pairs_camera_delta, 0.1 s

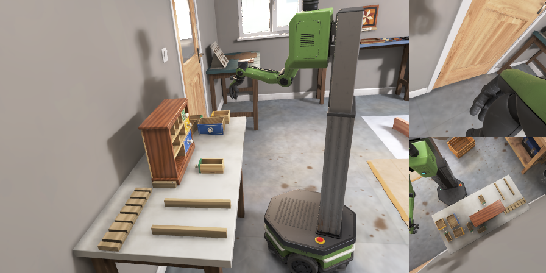R 210 -275 1923, 11 93 36, -38 -29 88, 19, tips 15 30 124, 23 64 125, 6 64 125, -10 40 66. Base. Camera 663, -11 -90 -42

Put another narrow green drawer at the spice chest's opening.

position x=+2 y=+17 z=+8 rotation rx=+0.2 ry=+0.1 rz=+0.0 grip=+1 thumb thumb_x=+0 thumb_y=-1 thumb_z=+0 middle middle_x=+0 middle_y=+0 middle_z=+0 ring ring_x=+0 ring_y=+0 ring_z=+0 | base forward=+0 left=+0 turn_left=+0.0
